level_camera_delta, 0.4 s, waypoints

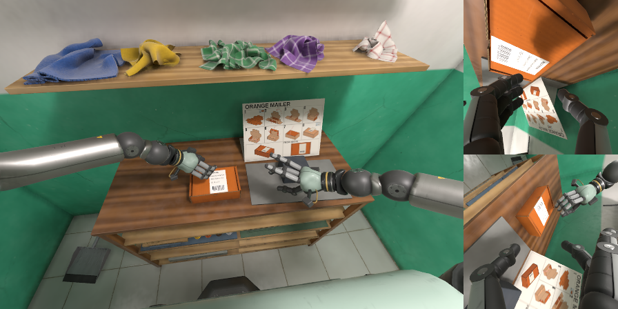R 164 516 337, -78 51 36, -46 -86 22, 69, tips 0 -44 145, 23 97 134, 0 42 147, -23 102 129. L -109 564 447, 55 74 38, -57 0 82, 57, tips 0 38 145, 23 -37 147, 0 -37 146, -23 -37 147. Base. Head -7 48. Camera 1510, 0 74 67, 100 0 0

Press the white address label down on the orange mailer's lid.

R500500500500500500501t500500500i500504496m500500500r500500501 L439471437500500500512t500507500i500495500m500495500r500495500 B500500500
